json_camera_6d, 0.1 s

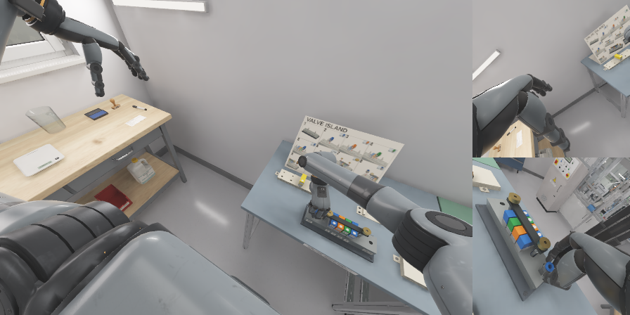R 337 222 672, 0 67 74, -9 74 -67, 18, tips 16 29 123, 25 64 125, 6 63 124, -13 40 67. L -295 -195 409, 0 68 73, -51 63 -58, 96, tips 17 13 122, 29 -106 123, 6 -107 125, -18 -107 121. Base. Camera 721, 0 -68 -73
{"right": {"position": [0.337, 0.222, 0.672], "rotation": [0.996, 0.065, -0.055, -0.086, 0.736, -0.671], "gripper": 0.018, "thumb": [0.016, 0.029, 0.123], "index": [0.025, 0.064, 0.125], "middle": [0.006, 0.063, 0.124], "ring": [-0.013, 0.040, 0.067]}, "left": {"position": [-0.295, -0.195, 0.409], "rotation": [0.860, 0.375, -0.346, -0.510, 0.632, -0.584], "gripper": 0.096, "thumb": [0.017, 0.013, 0.122], "index": [0.029, -0.106, 0.123], "middle": [0.006, -0.107, 0.125], "ring": [-0.018, -0.107, 0.121]}, "base": [0.000, 0.000, 0.000]}

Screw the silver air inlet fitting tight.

{"right": {"position": [0.337, 0.222, 0.672], "rotation": [0.970, 0.177, -0.169, -0.245, 0.717, -0.652], "gripper": 0.002, "thumb": [0.018, 0.045, 0.119], "index": [0.025, 0.058, 0.123], "middle": [0.006, 0.058, 0.122], "ring": [-0.013, 0.040, 0.064]}, "left": {"position": [-0.295, -0.195, 0.409], "rotation": [0.860, 0.374, -0.346, -0.510, 0.632, -0.584], "gripper": 0.096, "thumb": [0.017, 0.013, 0.122], "index": [0.029, -0.106, 0.123], "middle": [0.006, -0.107, 0.125], "ring": [-0.018, -0.107, 0.121]}, "base": [0.000, 0.000, 0.000]}
